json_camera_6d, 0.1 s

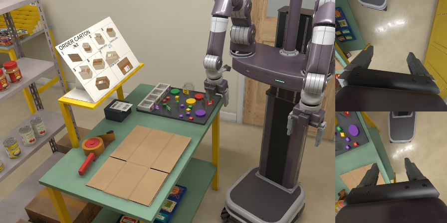R 233 -50 1503, 20 69 70, 81 28 -51, 72. L 499 91 1191, 8 83 56, 72 34 -61, 94. Base. Camera 1080, -8 -83 -56
{"right": {"position": [0.233, -0.050, 1.503], "rotation": [0.546, -0.670, 0.504, 0.813, 0.276, -0.513], "gripper": 0.072}, "left": {"position": [0.499, 0.091, 1.191], "rotation": [0.693, -0.447, 0.565, 0.717, 0.343, -0.607], "gripper": 0.094}, "base": [0.000, 0.000, 0.000]}

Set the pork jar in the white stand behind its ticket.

{"right": {"position": [0.212, -0.052, 1.552], "rotation": [0.489, -0.664, 0.566, 0.848, 0.212, -0.485], "gripper": 0.072}, "left": {"position": [0.500, 0.091, 1.191], "rotation": [0.693, -0.447, 0.566, 0.717, 0.342, -0.608], "gripper": 0.094}, "base": [0.000, 0.000, 0.000]}
